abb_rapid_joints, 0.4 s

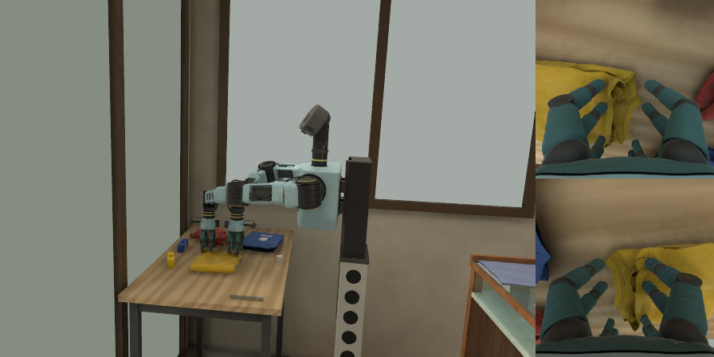R joints 88 29 -107 108 83 -70 -12, 404 -53 843, 0 6 -100, -2 100 6, 52, tips 18 -34 131, 19 34 131, -19 34 131, -19 -34 131. L joints 85 -8 -106 47 -85 78 -24, 529 -43 844, -1 6 -100, 20 -98 -6, 51, tips 19 34 131, 19 -34 131, -19 -33 131, -19 33 131. Torso joints 684. Base. Camera -53 1647 1450, 18 -97 -16, -98 -19 4
T_ROB_R: MoveAbsJ [88.3,29.2,-107.3,107.7,83.4,-69.8,-11.8], vmax, fine, tool0;
T_ROB_R: g_MoveTo 51.8;
T_ROB_R: Set_thumb [18.3,-34.1,130.7];
T_ROB_R: Set_index [18.6,33.9,131.1];
T_ROB_R: Set_middle [-18.6,33.7,131.0];
T_ROB_R: Set_ring [-18.6,-33.7,130.9];
T_ROB_L: MoveAbsJ [84.6,-8.1,-105.8,46.8,-85.1,78.2,-23.5], vmax, fine, tool0;
T_ROB_L: g_MoveTo 51.3;
T_ROB_L: Set_thumb [18.6,33.8,131.3];
T_ROB_L: Set_index [18.6,-33.6,131.3];
T_ROB_L: Set_middle [-18.6,-33.3,131.2];
T_ROB_L: Set_ring [-18.6,33.4,131.1];
Set_torso [683.7];
Set_base [0.0,0.0,0.0];

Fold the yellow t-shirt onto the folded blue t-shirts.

T_ROB_R: MoveAbsJ [87.5,28.5,-107.9,107.3,81.9,-69.5,-9.3], vmax, fine, tool0;
T_ROB_R: g_MoveTo 52.2;
T_ROB_R: Set_thumb [18.3,-34.3,130.8];
T_ROB_R: Set_index [18.6,34.3,131.1];
T_ROB_R: Set_middle [-18.6,34.1,131.1];
T_ROB_R: Set_ring [-18.6,-34.4,130.9];
T_ROB_L: MoveAbsJ [83.5,-8.7,-106.0,45.4,-85.1,77.4,-20.8], vmax, fine, tool0;
T_ROB_L: g_MoveTo 51.7;
T_ROB_L: Set_thumb [18.6,34.1,131.3];
T_ROB_L: Set_index [18.6,-34.1,131.4];
T_ROB_L: Set_middle [-18.6,-33.7,131.2];
T_ROB_L: Set_ring [-18.6,33.7,131.2];
Set_base [0.0,-0.2,0.0];
